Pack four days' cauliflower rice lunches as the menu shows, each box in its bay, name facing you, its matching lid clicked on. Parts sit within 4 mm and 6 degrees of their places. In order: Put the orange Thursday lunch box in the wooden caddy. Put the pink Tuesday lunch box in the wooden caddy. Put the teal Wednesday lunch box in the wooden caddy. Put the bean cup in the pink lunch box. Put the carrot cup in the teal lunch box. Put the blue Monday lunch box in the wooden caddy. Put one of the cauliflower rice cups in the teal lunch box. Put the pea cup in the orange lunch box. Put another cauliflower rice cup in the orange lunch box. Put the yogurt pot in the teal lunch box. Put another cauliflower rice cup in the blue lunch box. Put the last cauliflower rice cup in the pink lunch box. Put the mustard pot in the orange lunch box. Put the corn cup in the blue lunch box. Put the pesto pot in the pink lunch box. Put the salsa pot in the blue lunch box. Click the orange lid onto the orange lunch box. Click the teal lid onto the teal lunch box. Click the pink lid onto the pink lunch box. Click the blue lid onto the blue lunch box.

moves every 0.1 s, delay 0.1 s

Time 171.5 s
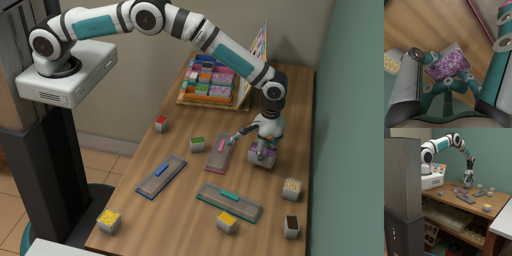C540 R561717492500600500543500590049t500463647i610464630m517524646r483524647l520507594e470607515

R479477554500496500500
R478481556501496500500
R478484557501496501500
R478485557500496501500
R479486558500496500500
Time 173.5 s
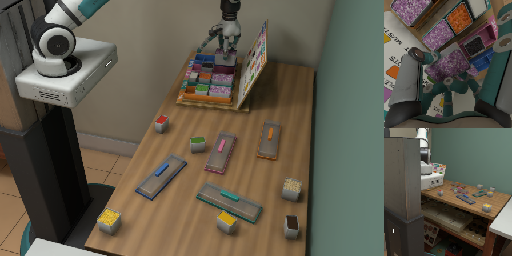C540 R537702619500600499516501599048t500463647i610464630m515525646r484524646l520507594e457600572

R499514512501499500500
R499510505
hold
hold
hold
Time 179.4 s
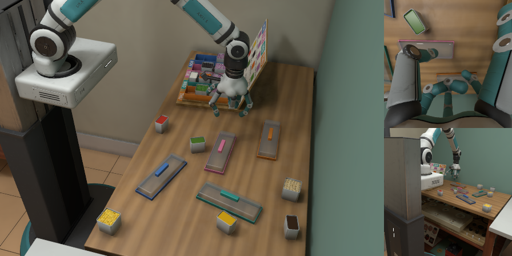C540 R535706515498600502596501528068t500455646i610464630m524533647r476533646l520507594e453583523

R497499443499517499500
R497500443499517500500
R497501443499517500500
R497501443500517500500
R497501443500517500500
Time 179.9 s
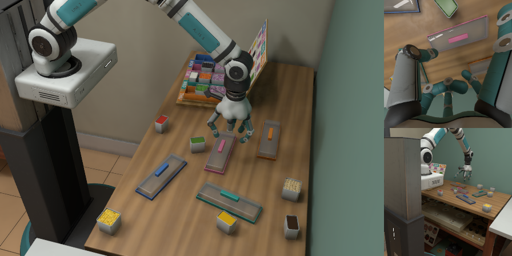C540 R534706481499600501600501492068t500455646i610464630m524533647r476533646l520507594e454587510

R497502443499517500500
R497503443499516499500
R497504444499516499500
R497505444499517500500
R498507444499517500500
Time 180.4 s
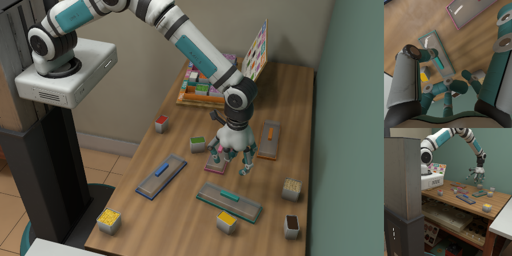C540 R533708453500600501594501465068t500455646i610464630m524533647r476533646l520507594e455597495

R498509445499516500500
R497511450499515500500
R497512456499513500500
R498514467499510499500
R499515477499507499500
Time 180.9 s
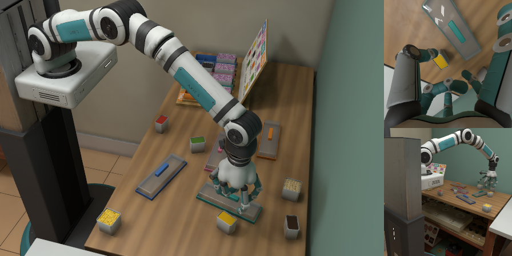C540 R532714426499600500580501440068t500455646i610464630m524533647r476533646l520507594e457614482

R499513488500504500500
R499509495
R499504499
R499501501499500499500
hold
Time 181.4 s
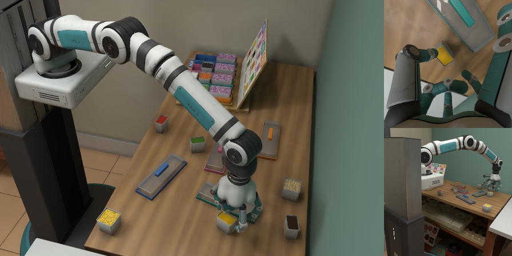C540 R532720421500600501577501436068t500455646i610464630m524533647r476533646l520507594e457619480

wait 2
R499499500
hold
Rt500486500m492489500r507489500
hold
Rt500488500m493490500r507489500
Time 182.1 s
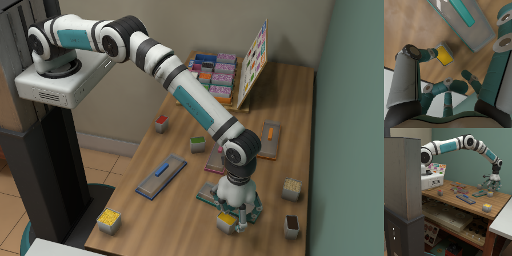C540 R532720421500600500577500436066t500449647i610464630m521529647r479529647l520507594e457619480

hold
hold
Rr501499500
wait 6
R499499501
hold
hold
R499504501
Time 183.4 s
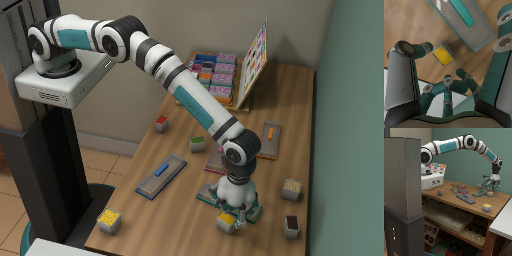C540 R532720421500600500577500436059t500441647i610464630m516522647r484521647l520507594e457619480

R499510501
R499515501
R500515500500501500500
R499513500
R499509501
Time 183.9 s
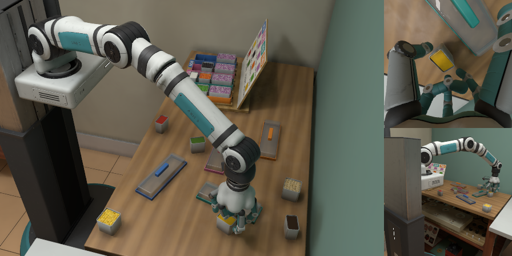C540 R532727421500600500576500435059t500441647i610464630m516522647r484521647l520507594e459623479

R499504501
hold
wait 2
Rt500512500m494491500r506492500
hold
hold
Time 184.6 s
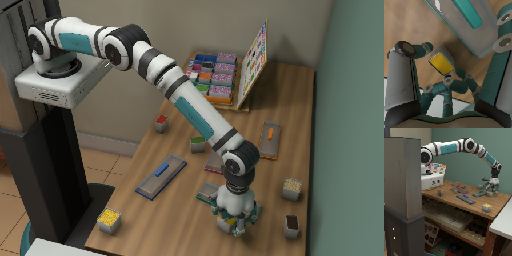C540 R532728421500600500576500435050t500447647i610464630m513519647r486519647l520507594e459624479

Rt500505500
Rt500505500m497496499r504496499
Rt500507499m496495497r505494498
Rt500509499m495493497r506492497
R499499500t500511498m495492495r505491496
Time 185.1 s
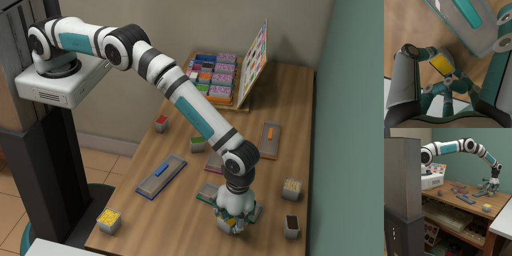C540 R532728421500600500576500435039t500451647i610464630m510514647r491514648l520507594e459624479

Rt500512497m495492494r505491494
Rt500514496m495491493r504491493
hold
hold
R499491501
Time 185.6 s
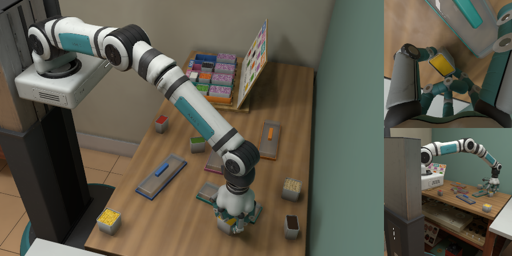C540 R532729421500600500576500435038t500452647i610464630m509514646r491514646l520507594e459624479

R498483504500498500500
R496475515500494500500
R494470528500490500500
R492470541500486500500
R489476550500482500500
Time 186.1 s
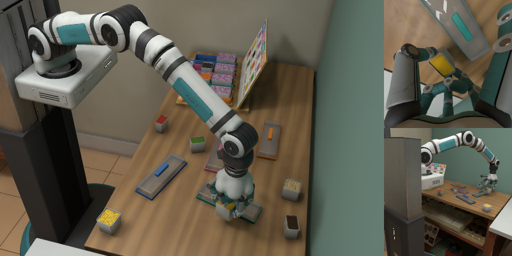C540 R530716432500600500585500447038t500452647i610464630m509514646r491514646l520507594e456607486

R488482554500480501500
R488485555500480501500
R489487555501480500500
R489488555501480500500
R489490555501480501500
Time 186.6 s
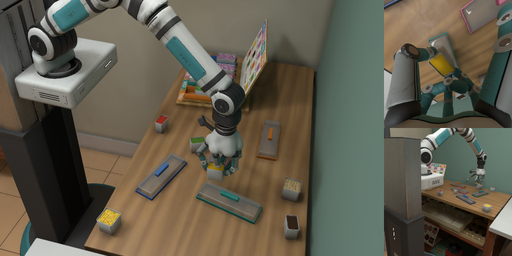C540 R524709462500600500598500482038t500452647i610464630m509514646r491514646l520507594e450587501

R489492555500480501500
R488494555500480500500
R488494555501480500500
R488494555501480500500
R489494555501480500500
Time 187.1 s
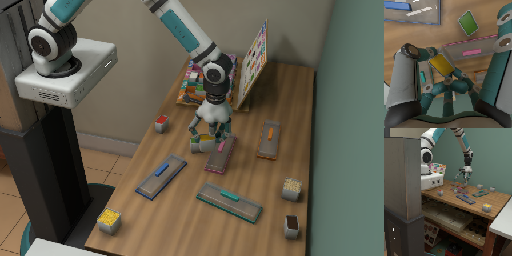C540 R518705495500600499597500524038t500452647i610464630m509514646r491514646l520507594e444576516

R489494555501480501500
R489493555501480501500
R488491555501480500500
R488490554501480500500
R489490554500480500500
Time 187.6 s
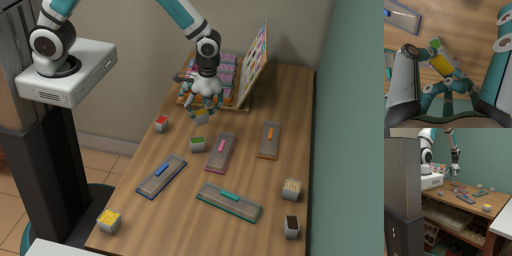C540 R512702522500600500583500555038t500452647i610464630m509514646r491514646l520507594e438570529

R489491554500480500500
R488493554501480500500
R489494554501480500500
R488496554501479500500
R488497555501479500500
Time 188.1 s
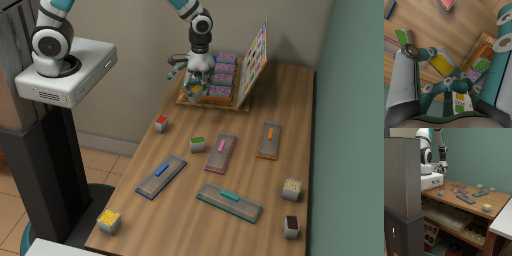C540 R507699552500600499556501583038t500452647i610464630m509514646r491514646l520507594e432567540

R489499555501480500500
R489502554501480500500
R489506550501482500500
R490510544500484500500
R492514533500487500500
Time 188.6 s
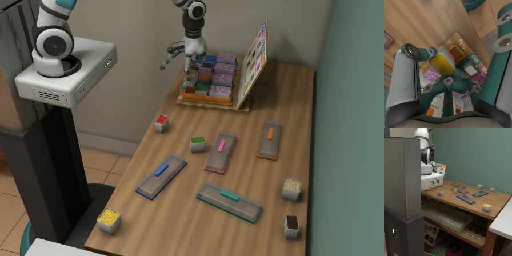C540 R502701581500600499524501597038t500452647i610464630m509514646r491514646l520507594e433569551

R494516523501491500500
R496514512501495500500
R498510504
R499505500
hold
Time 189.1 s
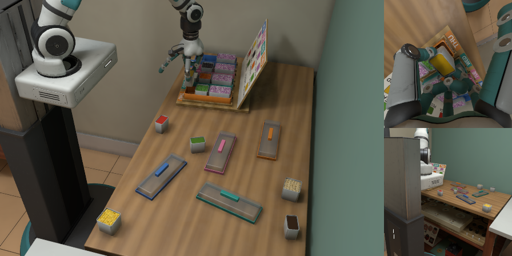C540 R500708588500600500515500599038t500452647i610464630m509514646r491514646l520507594e436573555

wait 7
R499499498
hold
hold
hold
R500500501498501500500
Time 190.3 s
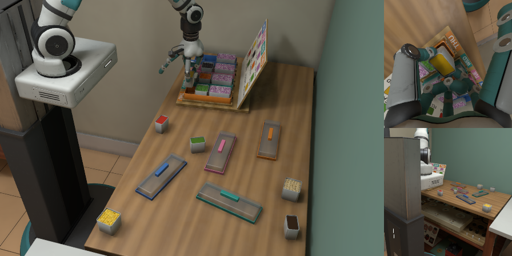C540 R500709587500600500515500599038t500452647i610464630m509514646r491514646l520507594e436573555

R501503501497501500500
R501511501
R500518500499500499500
R499520499499500499500
R499517499
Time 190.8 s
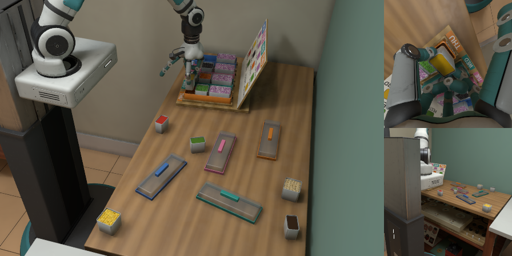C540 R501715588501600496516503599038t500452647i610464630m509514646r491514646l520507594e441577558

R499514500500500500500
R498513500
R498511500
R499509499
R499505499
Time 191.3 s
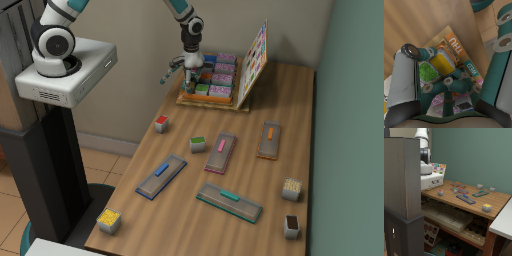C540 R501723588500600496516504599038t500452647i610464630m509514646r491514646l520507594e445580560

hold
Rt500502500m501500502r499500502
Rt500504500r498499502
Rt500493500m507509501r492509501
Rt500487499m507508499r493508499
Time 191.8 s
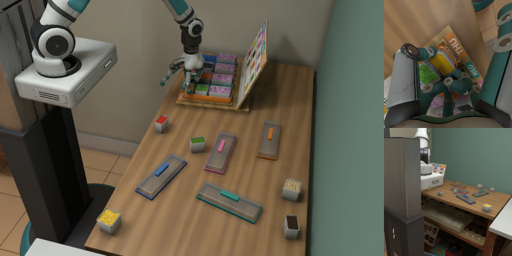C540 R501723588500600496516504599039t500450647i610464630m509514647r491514647l520507594e445580560

Rt500482498m507508499r493508499
Rt500493499m506508498r494509498
Rt500503500m503505499r497505499
Rt500507501m500501501r500501501
Rt500505501m499498502r502498502
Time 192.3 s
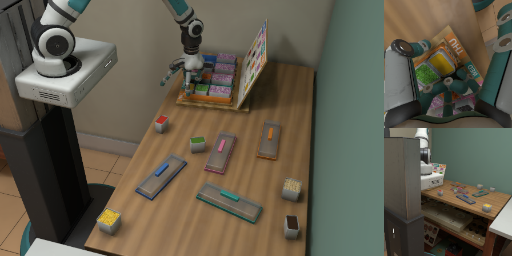C540 R501724588500600496516504599064t500439646i610464630m517524644r482524645l520507594e445581561

hold
Rt500501500m499498501
hold
Rr500499500
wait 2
R499492499
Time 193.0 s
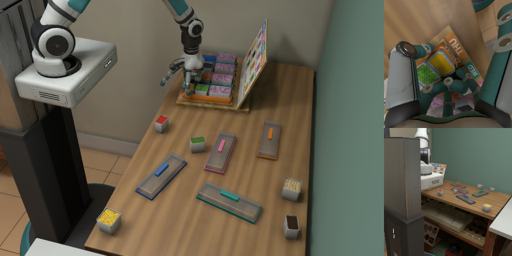C540 R501724588500600496516504599058t500443647i610464630m516522647r484522647l520507594e445581561

R498484498
R496476491
R492472480500501500500
R487473464500502500500
R482479450500503500500
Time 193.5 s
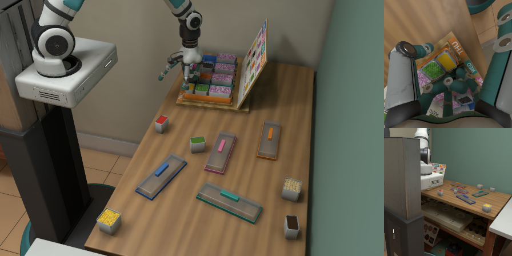C540 R498712579501600496518504598058t500443647i610464630m516522647r484522647l520507594e437572553

R479485442500503500500
R478489440500503500500
R478492440500503500500
R478495439500503501500
R478496439499503501500
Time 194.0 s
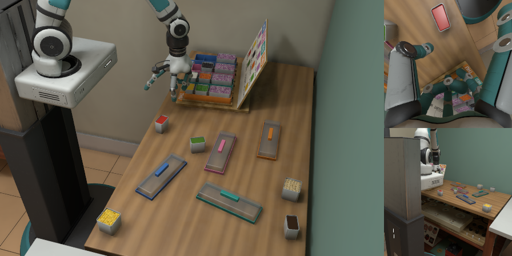C540 R487707547500600498523502597058t500443647i610464630m516522647r484522647l520507594e425564538

R478497439499503500500
R478498439500503500500
R478499438500503500500
R479500438499503500500
R479501439499503500500
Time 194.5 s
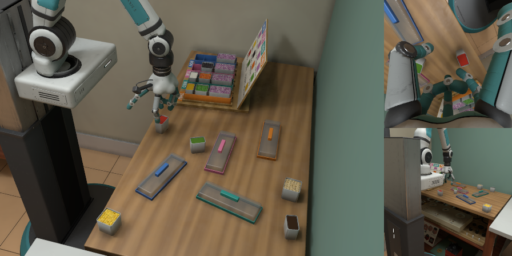C540 R476706515500600499529501596058t500443647i610464630m516522647r484522647l520507594e417561528

R479500439500503500500
R478499438500503501500
R478499438500503501500
R479500438499503500500
R479501438499503500500
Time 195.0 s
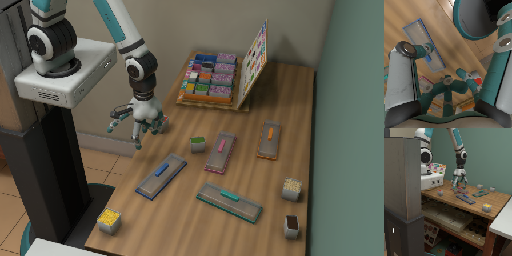C540 R464706482500600500534500594058t500443647i610464630m516522647r484522647l520507594e414562517

R478502438499503501500
R479503438499503500500
R479505438499503500500
R479507438500503501500
R479509440500503501500
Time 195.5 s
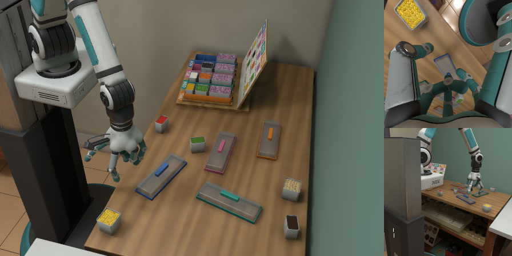C540 R453708449500600501539499592058t500443647i610464630m516522647r484522647l520507594e415566501

R481512445
R484515452499502500500
R488517464499502500500
R491517475
R495515486
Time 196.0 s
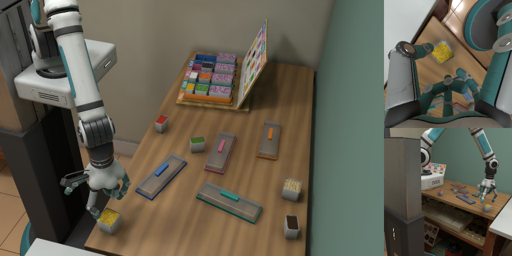C540 R445716427500600501542499591058t500443647i610464630m516522647r484522647l520507594e416576484

R498511494
R499505500
R499501501
hold
hold
hold
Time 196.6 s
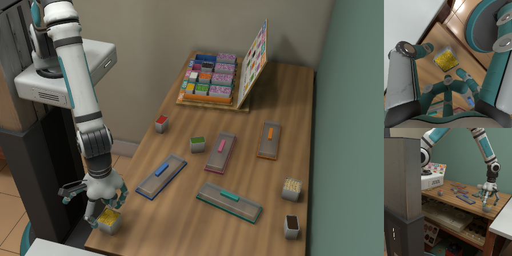C540 R445720425500600500542500591058t500443647i610464630m516522647r484522647l520507594e416578482

R500499501
R500499502
R500499502
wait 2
Rt500511500m508511500r492511500
hold
Rr493510500
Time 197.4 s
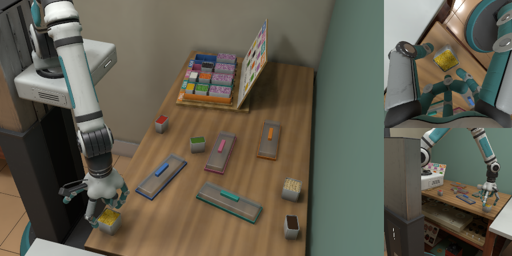C540 R445720425500600500542500591061t500448647i610464630m519526647r481526647l520507594e416577482

Rt500503500
hold
hold
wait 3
R501505501
R502511502499501500500
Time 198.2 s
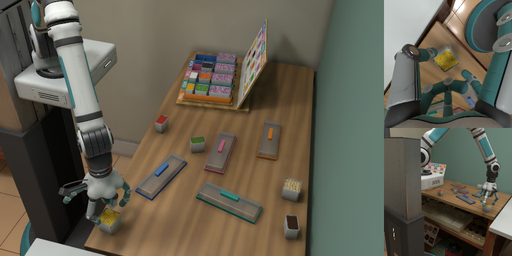C540 R445720425500600500542500591069t500453647i610464630m524533647r476533647l520507594e417578482

R502515501
R501515501
R500513501
R499509501
R499505501
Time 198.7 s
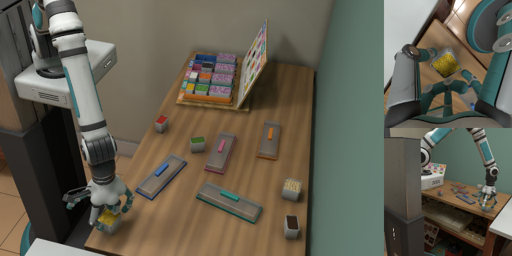C540 R446728425500600500543500590069t500453647i610464630m524533647r476533647l520507594e419582478

hold
hold
hold
Rt500512500m494492500r506492500
hold
hold
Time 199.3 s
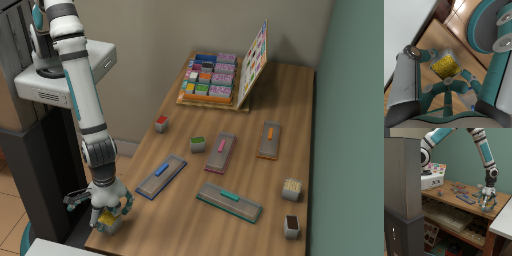C540 R446729425500600500543500590056t500461647i610464630m520528647r480528647l520507594e419582478

Rt500505500
Rt500507499m497496499r503495499
Rt500509498m496494498r504493498
Rt500510496m495492496r505491497
Rt500511495m494490496r506489496
Rt500512494m494489495r507488495
Rt500514494m494488495r507487495
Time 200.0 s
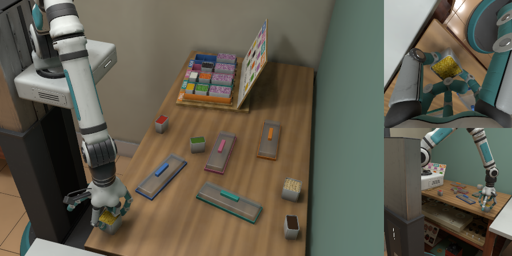C540 R446729425500600500543500590050t500464647i610464630m518526647r481526647l520507594e419582478

hold
hold
R500492502
R501486506
R505482519500499500500
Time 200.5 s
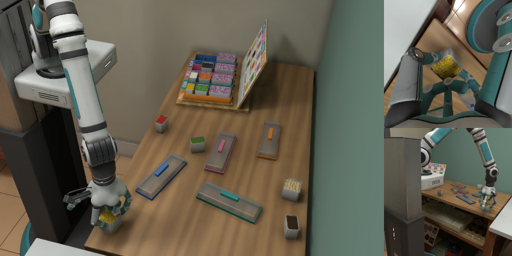C540 R446726426500600500543500590050t500463647i610464630m518525647r482525647l520507594e419580480

R510482535500498500500
R516481548500498500500
R519482557500498500500
R519483560500498500500
R519484561501498500500
